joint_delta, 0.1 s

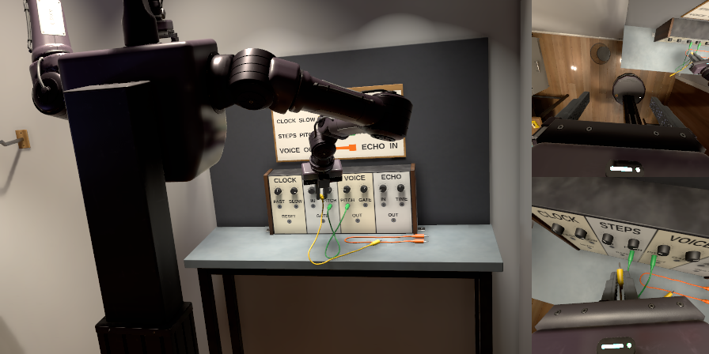R joints 45 59 -62 100 -45 -27 89, 568 -245 156, 51 17 -84, 31 -95 0, 10. L joints 161 16 -140 89 -81 65 137, 463 172 579, 0 0 -100, 0 -100 0, 110. Torso joints 849. Base. Camera -1041 -566 640, 93 28 -24, 26 -96 -10

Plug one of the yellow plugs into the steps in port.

R489428493483505391583490 B500500500
